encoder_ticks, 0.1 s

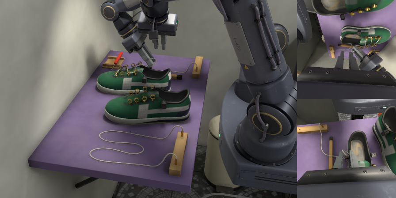R joints -28 53 -40 74 10 96 -4, 443 -170 103, -58 0 -81, 0 100 0, 18. L joints -24 27 16 98 -2 51 -51, 393 -82 207, 0 -46 -89, 100 0 0, 13. Torso joints 473. Base. Camera 210 913 645, 18 -82 -54, -98 -22 0
1725,2657,1593,2895,2165,3144,2003,18,1779,2356,2233,3162,2022,2632,1471,13,473,0,0,2048

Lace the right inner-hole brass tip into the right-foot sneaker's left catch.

1724,2656,1592,2890,2164,3141,2005,18,1779,2356,2233,3162,2021,2632,1471,13,473,0,0,2048
